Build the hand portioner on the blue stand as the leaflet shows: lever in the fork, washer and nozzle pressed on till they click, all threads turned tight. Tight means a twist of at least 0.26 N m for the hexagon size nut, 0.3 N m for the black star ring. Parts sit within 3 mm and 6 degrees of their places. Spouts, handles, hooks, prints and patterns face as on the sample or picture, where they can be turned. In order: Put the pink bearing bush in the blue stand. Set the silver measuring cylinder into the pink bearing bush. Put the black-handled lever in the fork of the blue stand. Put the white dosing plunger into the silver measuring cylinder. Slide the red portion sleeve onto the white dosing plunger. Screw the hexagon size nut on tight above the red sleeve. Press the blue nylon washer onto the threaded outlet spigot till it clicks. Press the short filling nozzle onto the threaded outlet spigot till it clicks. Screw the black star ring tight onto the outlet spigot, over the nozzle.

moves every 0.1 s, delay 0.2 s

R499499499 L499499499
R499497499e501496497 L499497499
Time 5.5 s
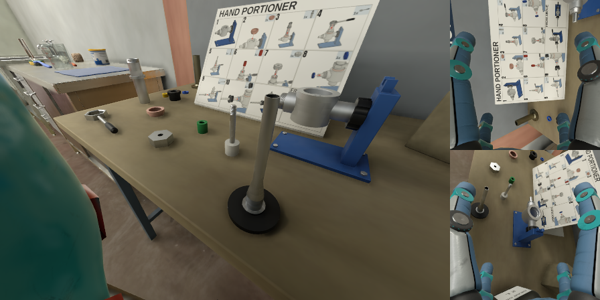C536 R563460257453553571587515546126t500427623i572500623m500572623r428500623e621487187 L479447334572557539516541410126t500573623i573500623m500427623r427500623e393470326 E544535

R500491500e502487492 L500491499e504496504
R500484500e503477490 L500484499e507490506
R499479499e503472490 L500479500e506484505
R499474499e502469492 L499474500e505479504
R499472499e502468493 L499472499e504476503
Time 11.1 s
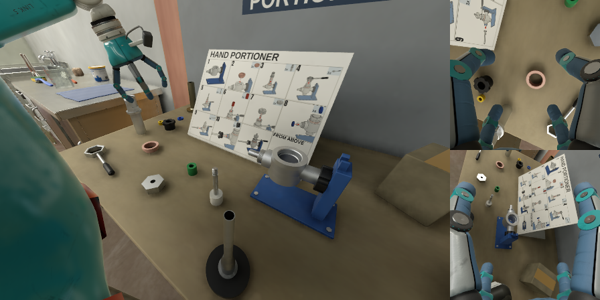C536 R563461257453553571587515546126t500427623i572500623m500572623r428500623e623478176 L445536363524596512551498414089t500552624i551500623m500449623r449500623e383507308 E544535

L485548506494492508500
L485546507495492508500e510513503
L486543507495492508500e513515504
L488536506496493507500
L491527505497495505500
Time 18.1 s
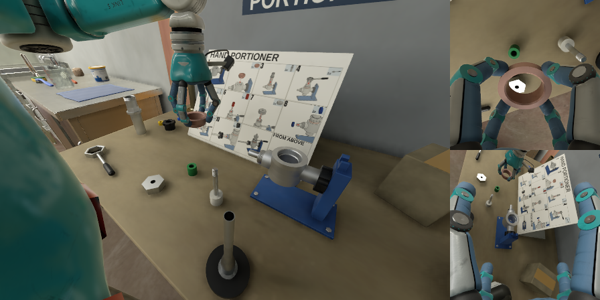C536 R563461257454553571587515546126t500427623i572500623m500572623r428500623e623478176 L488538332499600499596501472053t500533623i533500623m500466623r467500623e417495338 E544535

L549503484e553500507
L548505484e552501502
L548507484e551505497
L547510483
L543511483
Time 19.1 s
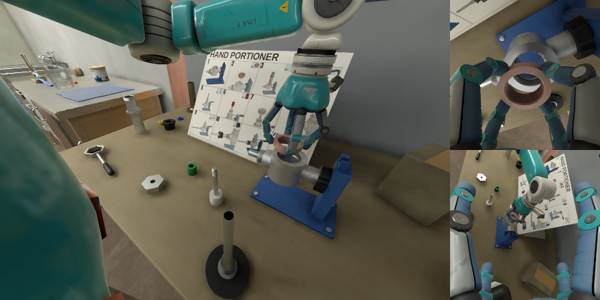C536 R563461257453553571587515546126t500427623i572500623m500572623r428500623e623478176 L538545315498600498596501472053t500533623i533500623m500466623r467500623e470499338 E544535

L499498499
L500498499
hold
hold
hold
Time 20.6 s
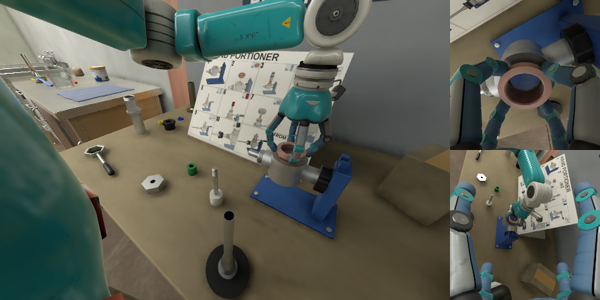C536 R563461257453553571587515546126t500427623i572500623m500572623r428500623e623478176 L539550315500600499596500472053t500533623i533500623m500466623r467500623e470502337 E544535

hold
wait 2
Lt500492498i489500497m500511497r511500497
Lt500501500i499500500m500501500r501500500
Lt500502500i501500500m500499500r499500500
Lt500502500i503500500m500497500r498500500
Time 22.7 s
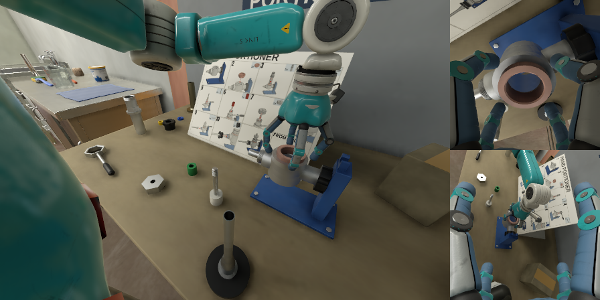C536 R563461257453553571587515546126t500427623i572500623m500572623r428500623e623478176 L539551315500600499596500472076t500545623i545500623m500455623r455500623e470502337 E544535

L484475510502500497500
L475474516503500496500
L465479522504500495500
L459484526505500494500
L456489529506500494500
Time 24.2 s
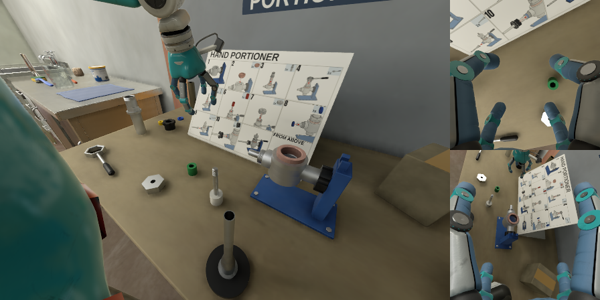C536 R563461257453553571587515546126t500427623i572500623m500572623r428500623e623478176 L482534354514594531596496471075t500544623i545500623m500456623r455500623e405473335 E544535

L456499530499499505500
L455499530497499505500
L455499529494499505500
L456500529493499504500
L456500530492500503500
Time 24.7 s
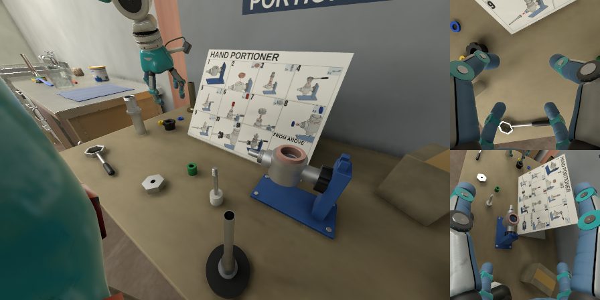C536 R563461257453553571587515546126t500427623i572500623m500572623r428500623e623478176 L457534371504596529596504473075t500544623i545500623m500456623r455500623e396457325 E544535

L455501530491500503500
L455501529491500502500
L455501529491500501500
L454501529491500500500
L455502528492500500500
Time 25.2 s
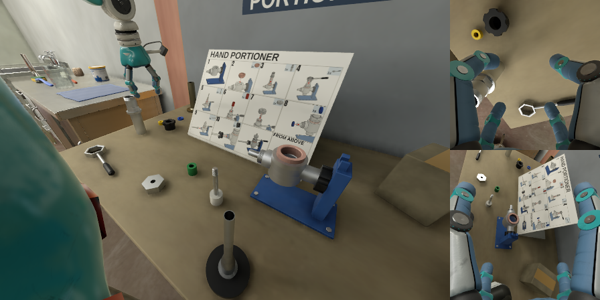C536 R563461257453553571587515546126t500427623i572500623m500572623r428500623e623478176 L433535388500599513596504473075t500544623i545500623m500456623r455500623e395456324 E544535

L457502527494500500500
L464502523496501499500
L472501517498500500500
L484499509499500501500
hold
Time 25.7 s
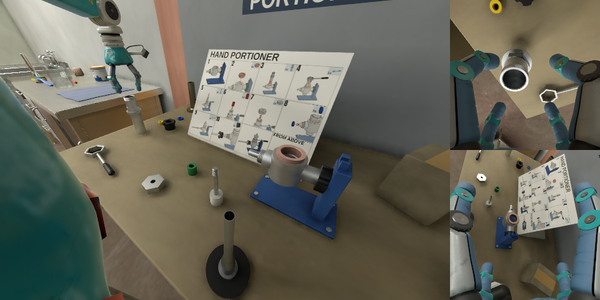C536 R563461257453553571587515546126t500427623i572500623m500572623r428500623e623478176 L410537402501600500596499472075t500544623i545500623m500456623r455500623e400470331 E544535

hold
hold
hold
hold
hold
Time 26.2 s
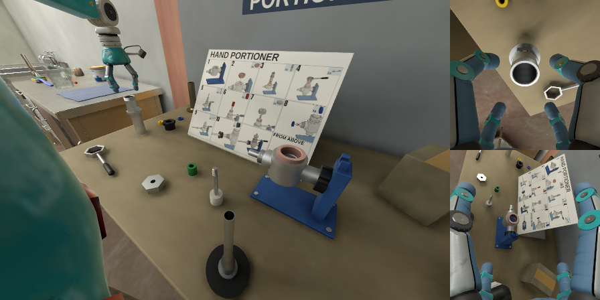C536 R563461257453553571587515546126t500427623i572500623m500572623r428500623e623478176 L408537403501600500596499472075t500544623i545500623m500456623r455500623e401471332 E544535

L499500500
hold
hold
hold
L499503498t500495500i495500500m500505500r505500500
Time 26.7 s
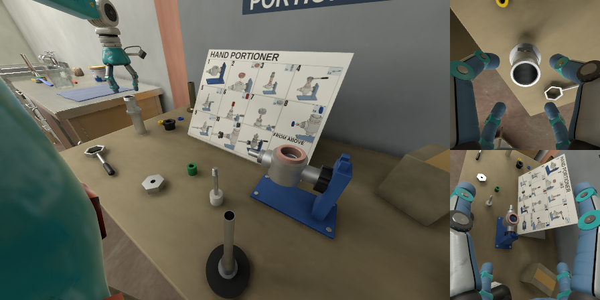C536 R563461257453553571587515546126t500427623i572500623m500572623r428500623e623478176 L408537403501600500596499472075t500544623i545500623m500456623r455500623e401472332 E544535

L498508498501499499500
L498514498t500495500i495500500m500505500r505500500
L499517499500500500500t500495500i495500500m500505500r505500500
L500519500t500495500i495500500m500505500r505500500
L500518500t500494500i495500500m500505500r505500500
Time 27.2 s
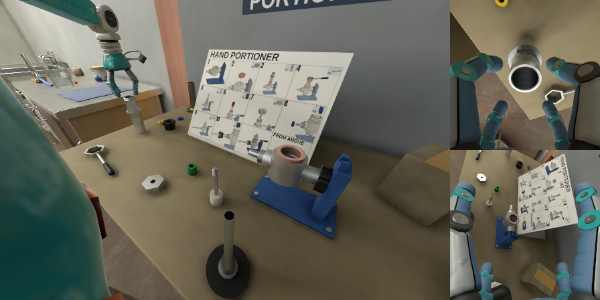C536 R563461257453553571587515546126t500427623i572500623m500572623r428500623e623478176 L408542403501600501596499473066t500539623i540500623m500460623r460500623e400473332 E544535

L499514499t500494500i495500500m500505500r505500500
L499509499t500494500i495500500m500505500r505500500
L499503499t500494500i495500500m500505500r505500500
L500500500t500494500i495500500m500505500r505500500
L500499500t500494500i495500500m500505500r505500500
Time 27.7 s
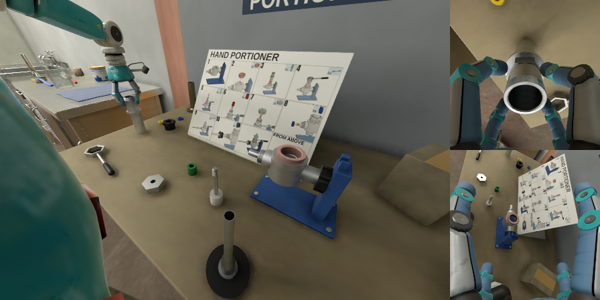C536 R563461257453553571587515546126t500427623i572500623m500572623r428500623e623478176 L408550403501600500596499473050t500530623i534500623m500467623r467500623e402478333 E544535

Lt500494500i495500500m500505500r505500500
Lt500500499i495500500m500505500r505500500
Li495500500m500505500r505500500
Li495500500m500500499r505500500
Li501500500m500499500r505500500
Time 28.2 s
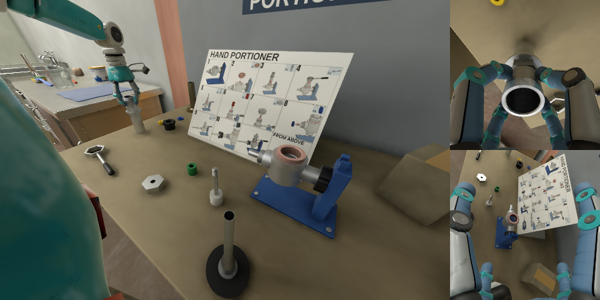C536 R563461257453553571587515546126t500427623i572500623m500572623r428500623e623478176 L408550403501600500596499473040t500526623i527500623m500473623r474500623e402478333 E544535

Lt500496499i494500498m500507498r506500498
Lt500489496i484500493m500517494r515500493
Lt500483494i475500489m500525489r523500488
Lt500489496i482500493m500518493r517500492
L500497499
L502491498
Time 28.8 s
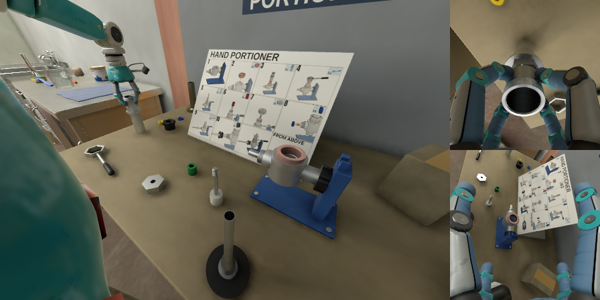C536 R563461257453553571587515546126t500427623i572500623m500572623r428500623e623478176 L408550403501600500596499473035t500523622i525500623m500475623r477500623e402478333 E544535

L506483497
L515475492t500488495i480500491m500520491r519500491
L524470487t500486494i478500490m500522490r521500490
L532470483500501500500t500485493i475500488m500525488r523500488
L538473480
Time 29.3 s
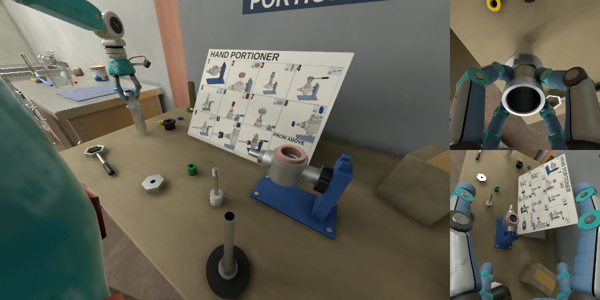C536 R563461257453553571587515546126t500427623i572500623m500572623r428500623e623478176 L414541400501600501596499472035t500524622i526500623m500475623r477500623e399471330 E544535

L542477478i476500488m500524488
L543479477
L543480475
L542481475
L542483475500501499500
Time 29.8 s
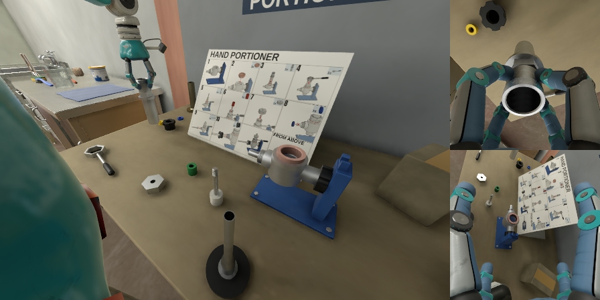C536 R563461257453553571587515546126t500427623i572500623m500572623r428500623e623478176 L435531389500600500596500472035t500523622i525500623m500475623r477500623e397463328 E544535

L543483474
L543483474
L543484474e512506510
L543485473500501500500e515508512
L542485472e519511514
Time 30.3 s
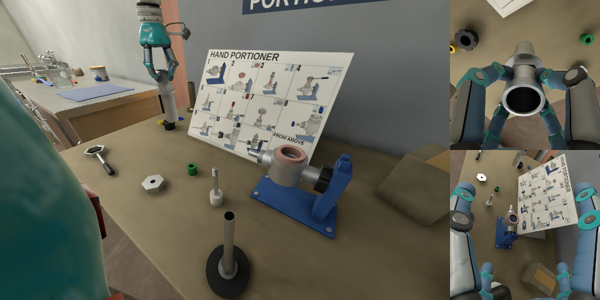C536 R563461257453553571587515546126t500427623i572500623m500572623r428500623e623478176 L461522373501600500596499471035t500523622i525500623m500475623r477500623e401463331 E544535

L542485472e523511515
L542485471
L541486471
L541487470499501500500
L541487469
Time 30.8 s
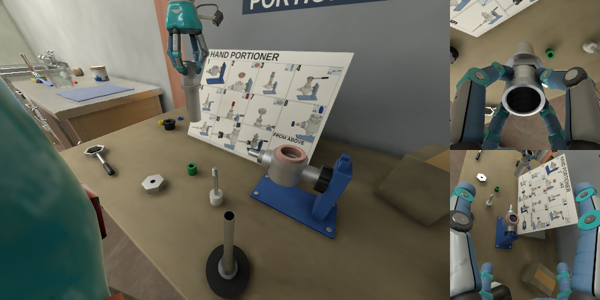C536 R563461257453553571587515546126t500427623i572500623m500572623r428500623e623478176 L482516359501600500595499470035t500523622i525500623m500475623r477500623e411468337 E544535

L541488469
L541489469
Re500501500 L541489468e542496508
L540490468500501500500e544492505
L539491467e544491502
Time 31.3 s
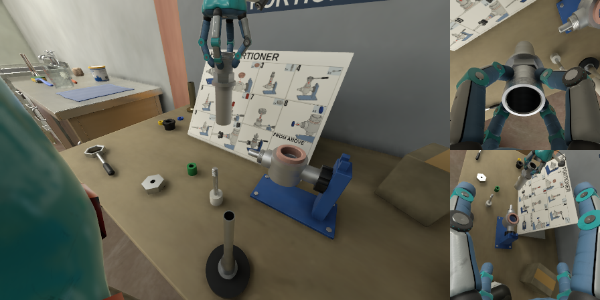C536 R563461257454553571587515546126t500427623i572500623m500572623r428500623e623478176 L507510341500600499595500469035t500523622i525500623m500475623r477500623e436472345 E544535

L539494466e543492500
L539495466e545495497
L538498467
L535503469500501500500
L529504476t500484492m499524488r522500489
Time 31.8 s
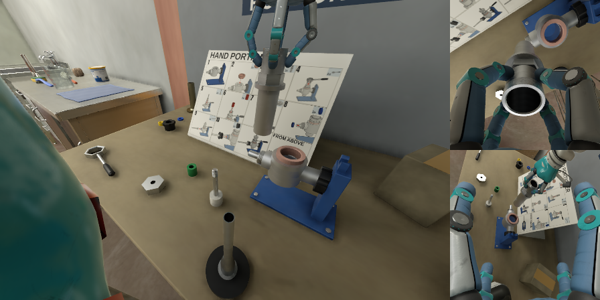C536 R563461257453553571587515546126t500427623i572500623m500572623r428500623e623478176 L527509324500600499595500468035t500523622i525500623m500475623r477500623e456469345 E544535

L522505482
L511502490
L502499496
hold
hold
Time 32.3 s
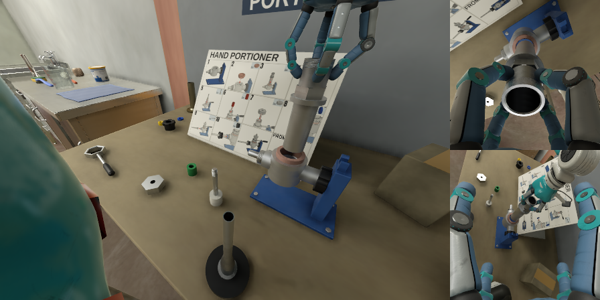C536 R563461257453553571587515546126t500427623i572500623m500572623r428500623e623479176 L539512315499600499595500467035t500523622i525500623m500475623r477500623e473471341 E544535

hold
hold
hold
L499496498
hold
hold
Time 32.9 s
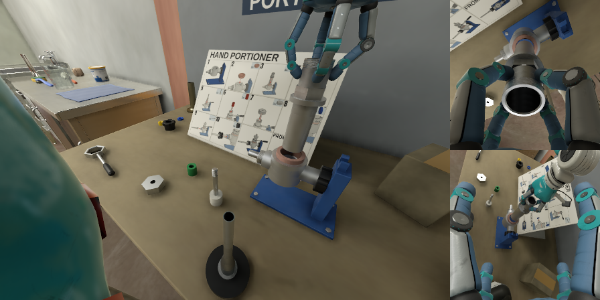C536 R563461257453553571587515546126t500427623i572500623m500572623r428500623e623479176 L539512315500600499595500467035t500523622i525500623m500475623r477500623e473472341 E544535

hold
L499501499501500499500
L498504498502500499500m499525488
L498505498m499525488
L499504498m499525488r522500490
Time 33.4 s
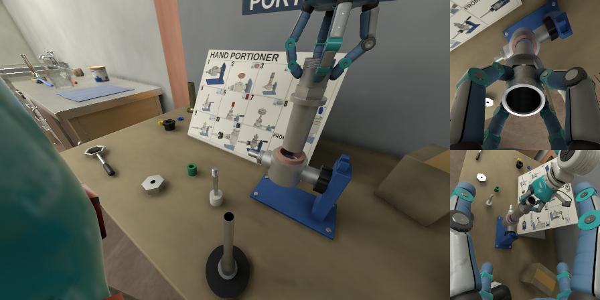C536 R563461257453553571587515546126t500427623i572500623m500572623r428500623e623479176 L539512314500600500594500467035t500523622i525500623m500475623r477500623e473472341 E544535

L499504499m499525488
L499504499m499525488
L499508499m499525488
L499513499m499525488
L499518499m499525488
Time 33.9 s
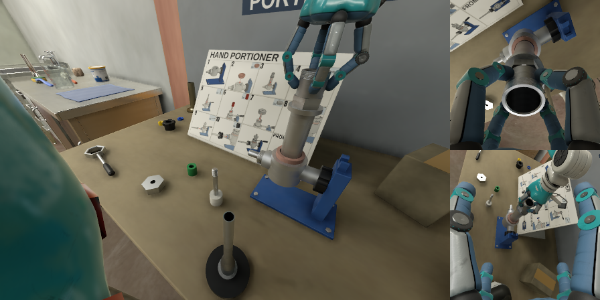C536 R563461257453553571587515546126t500427623i572500623m500572623r428500623e623479176 L539516314500600501595500467035t500523622i525500623m500475623r477500623e473474342 E544535

L499522499m498525488
L499525499m498525488
L499525499m498525488
L499524499m498525488
L499523499m498525488
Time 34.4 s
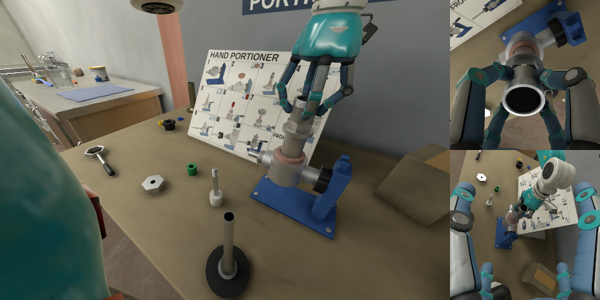C536 R563461257453553571587515546126t500427623i572500623m500572623r428500623e623479176 L539528314500600501595500467035t500523622i525500623m500475623r477500623e472480341 E544535

L499516499m498525488
L499508499m498525488
Lm498525488
L500498499m498525488
Lm498525488r522499490
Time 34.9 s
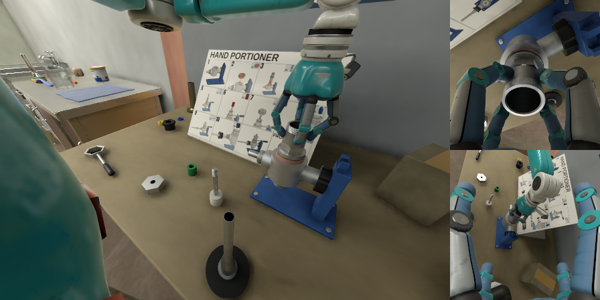C536 R563461257453553571587515546126t500427623i572500623m500572623r428500623e623479176 L539539314500600501595500467035t500523622i525500623m500475623r477500623e471486341 E544535

Lm498525488r522499490
L499499499t500488495i481500492m499519492r517500493
Lt500496498i493500498m499507498r506500498
Lt500501500i501500500m500499500r499500500
Lt500502500i502500500m500498500r498500500
Lt500503500i503500500m500497500r497500500
Lt500504500i504500500m500496500r496500500
Lt500505501i504500500m500496500r494500500
hold
Li501500500
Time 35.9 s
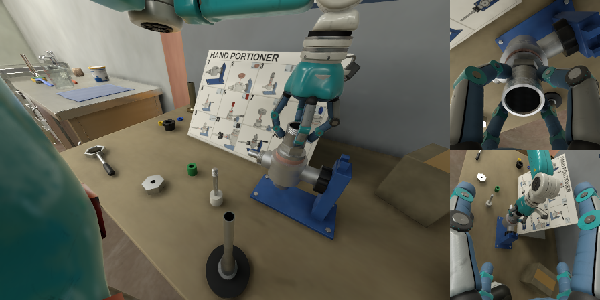C536 R563461257453553571587515546126t500427623i572500623m500572623r428500623e623479176 L539540314500600501595500467042t500527622i529500623m500471623r474500623e471486341 E544535

hold
Lt500501500
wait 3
L499490500t500508500i508500500m500492500r492500500
L498480500t500517500i516500500m500484500r484500500
L492474502t500518500i518500500m500482500r482500500
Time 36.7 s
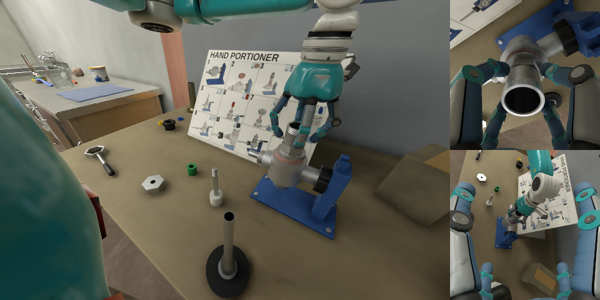C536 R563461257453553571587515546126t500427623i572500623m500572623r428500623e623479176 L539539314500600501595500467050t500531623i531500623m500468623r468500623e471485341 E544535

L484472505500499500500
L473477510500497500500
L462484514500497500500
L455493516500497500500i502500500
L451500516499497500500r499500500
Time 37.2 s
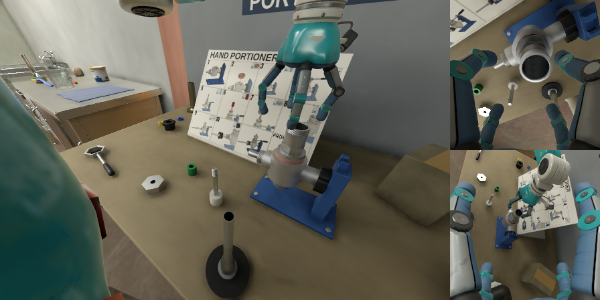C536 R563461257453553571587515546126t500427623i572500623m500572623r428500623e623479176 L532528317501600501595500469086t500550623i549500623m500451623r451500623e465479344 E544535

L450503517499497501500
L450505517500497501500
L451507516500496500500
L451509516500496500500
L450509516500497500500
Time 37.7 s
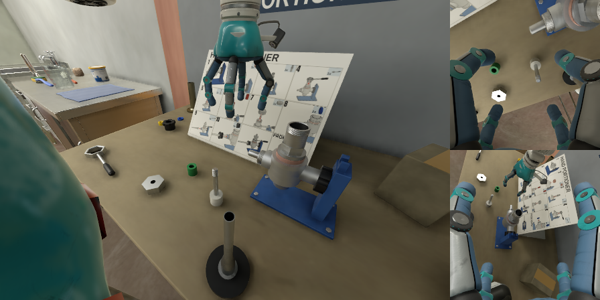C536 R563461257453553571587515546126t500427623i572500623m500572623r428500623e623479176 L506528326500600501597500475087t500550623i550500623m500450623r450500623e436476345 E544535

L450510515500497500500
L451511515500496500500
L451511515500496501500
L452512515500497501500
L452513515500497500500
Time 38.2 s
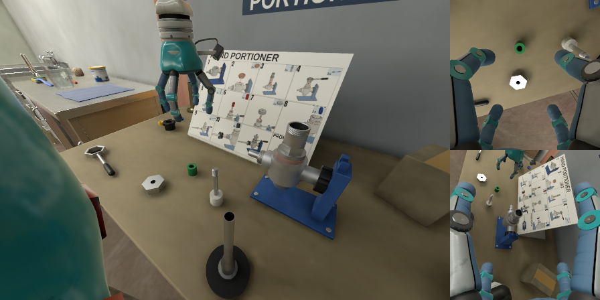C536 R563461257453553571587515546126t500427623i572500623m500572623r428500623e623479176 L479534336501600501598499482087t500550623i551500623m500450623r450500623e407466335 E544535

L451513514500497500500
L451514514500496500500
L452515514500496500500
L452515514500497500500
L452516513500497500500
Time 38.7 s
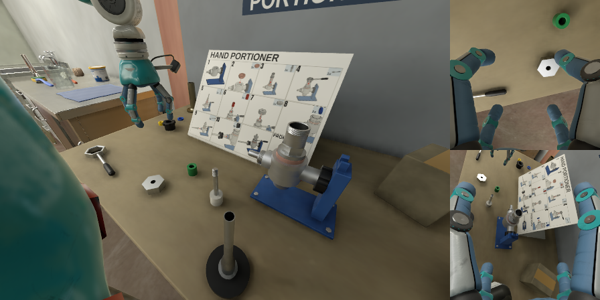C536 R563461257453553571587515546126t500427623i572500623m500572623r428500623e623479177 L452542344501600501599499489087t500550623i551500623m500450623r450500623e394451322 E544535

L452517513500496500500
L453517513500496500500
L452518512500497500500
L452519512500497501500
L454520512500497501500
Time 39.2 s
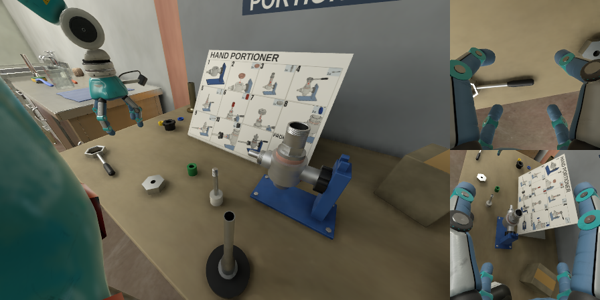C536 R563461257453553571587515546126t500427623i572500623m500572623r428500623e623479176 L426552352501600501600499495087t500550623i551500623m500450623r450500623e391445316 E544535

L455521511500497500500
L454523511500497500500
L456523511500497500500
L458523510500497500500
L465519508500497500500
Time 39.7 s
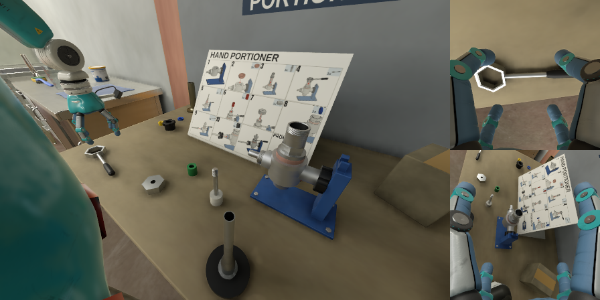C536 R563461257453553571587515546126t500427623i572500623m500572623r428500623e623479176 L397565360500600500600500502087t500550623i551500623m500450623r450500623e391453320 E544535

L474514505
L486507503
hold
hold
hold
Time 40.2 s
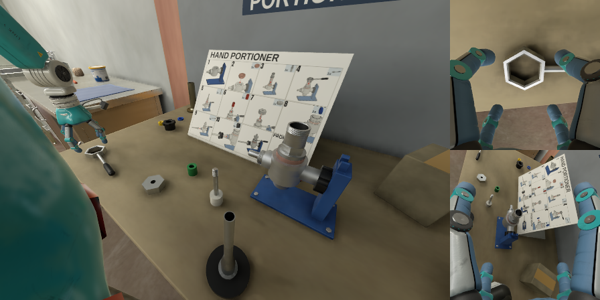C536 R563461257453553571587515546126t500427623i572500623m500572623r428500623e623479176 L383573364501600500600499506087t500550623i551500623m500450623r450500623e390461322 E544535

hold
hold
L500500500
L501500500
hold
L500499500
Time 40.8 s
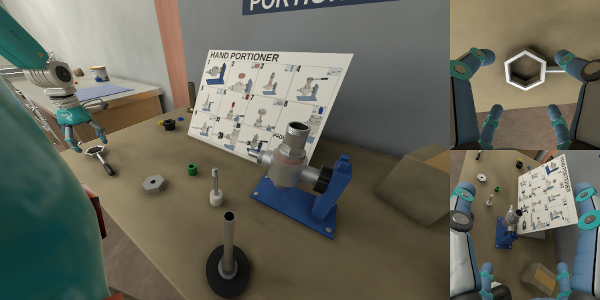C536 R563461257453553571587515546126t500427623i572500623m500572623r428500623e623479176 L384574364501600500600499506087t500550623i551500623m500450623r450500623e390461322 E544535

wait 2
L499504499501499500500t500495500i496500500m500505500r505500500
L499510499
L499517499500499500500i496500500
L499520499t500497500i496500500m500505500r505500500
L499517499t500496500i495500500m500505500r505500500e504515506
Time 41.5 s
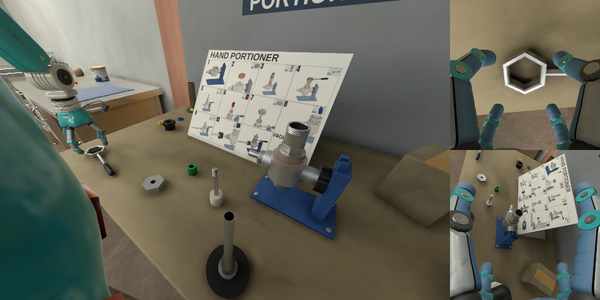C536 R563461257453553571587515546126t500427623i572500623m500572623r428500623e623479176 L384576364501600501600499506081t500547623i548500623m500453623r452500623e390463323 E544535

L499510500t500496500m500505500r505500500
Lt500495500i495500500m500505500r505500500
L499500499t500495500i495500500m500505500r505500500
Lt500495500i495500500m500505500r505500500
Lt500495500i495500500m500505500r505500500
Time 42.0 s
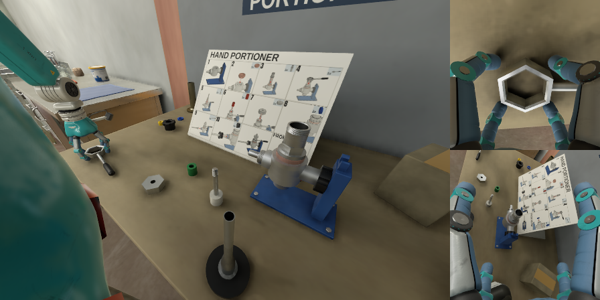C536 R563461257453553571587515546126t500427623i572500623m500572623r428500623e623478176 L383584364501600501600499507070t500542623i543500623m500459623r459500623e392469325 E544535

Lt500495500i495500500m500505500r505500500
Lt500495500i494500500m500505500r505500500
Lt500495500i494500500m500505500r505500500
Lt500499500i494500500m500501500r506500500
Lt500494498i492500498m500508498r508500498
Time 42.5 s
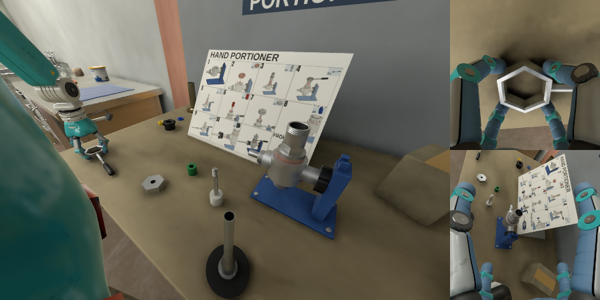C536 R563461257453553571587515546126t500427623i572500623m500572623r428500623e623478176 L383584364501600501600499507056t500534623i535500624m500465623r466500623e392469325 E544535

Lt500482494i476500491m500525491r524500491
Lt500472487i463500480m500538480r537500480
Lt500470486i459500477m500541477r540500477
hold
Li461500478
L500497499
L502491499
L506483498
L515476496
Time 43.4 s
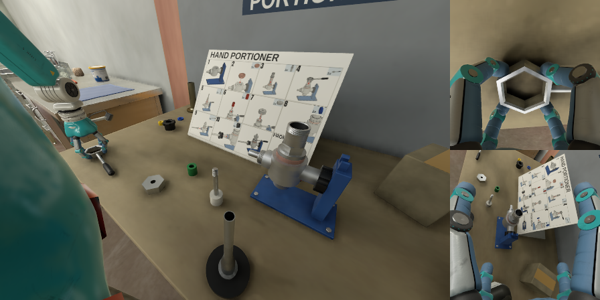C536 R563461257453553571587515546126t500427623i572500623m500572623r428500623e623478176 L383584363501600501600499507051t500532623i532500623m500468623r468500623e392469325 E544535

L524471493500499500500
L534471491
L542474489
L545477488499499500500
L546478487
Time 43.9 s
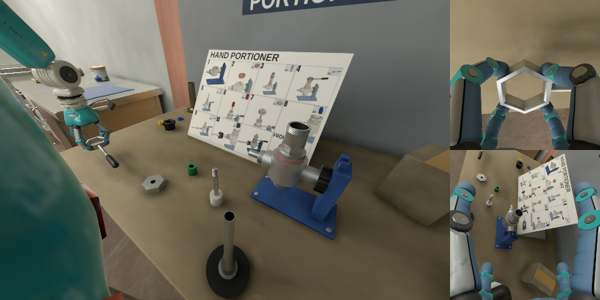C536 R563461257453553571587515546126t500427623i572500623m500572623r428500623e623478176 L394572361500600501600500508051t500532623i532500623m500468623r468500623e391457321 E544535

L546478487500499499500
L546478487500498499500
L545479487
L546479488
L547478487499499499500
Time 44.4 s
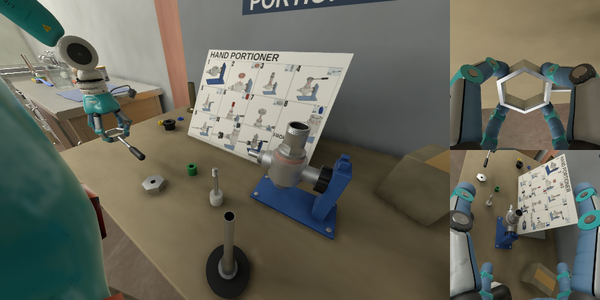C536 R563461257453553571587515546126t500427623i572500623m500572623r428500623e623478176 L419560353500600501600500509051t500532623i532500623m500468623r468500623e391450318 E544535

L546478487
L545477487500499500500
L545478487500498500500
L545478487
L545477487
